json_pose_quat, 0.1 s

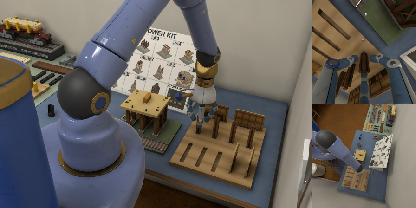R 484 -150 58, 0 1 -100, 97 25 0, 34, tips 0 -25 147, 21 12 147, -21 13 147. Base. Camera -407 -372 733, 76 33 -56, 41 -91 1
{"arm": {"position": [0.484, -0.150, 0.058], "rotation": [0.002, -0.611, -0.792, -0.004], "gripper": 0.034, "thumb": [0.000, -0.025, 0.147], "index": [0.021, 0.012, 0.147], "middle": [-0.021, 0.013, 0.147]}, "base": [0.000, 0.000, 0.000]}

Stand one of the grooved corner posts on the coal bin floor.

{"arm": {"position": [0.484, -0.150, 0.056], "rotation": [0.000, -0.611, -0.792, -0.004], "gripper": 0.033}}
